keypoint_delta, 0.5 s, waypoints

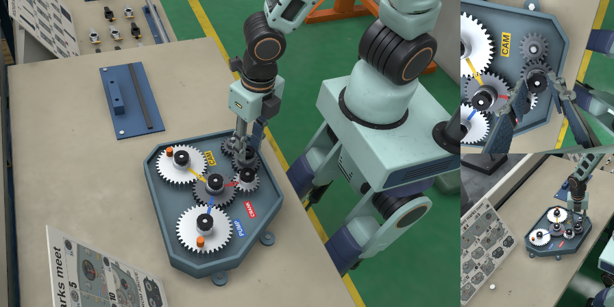R 90 727 653, 0 100 0, 71 -1 70, 37. Base. Camera 828, 5 75 65, 100 -7 0

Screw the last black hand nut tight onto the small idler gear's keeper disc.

R500500500513500513487500487
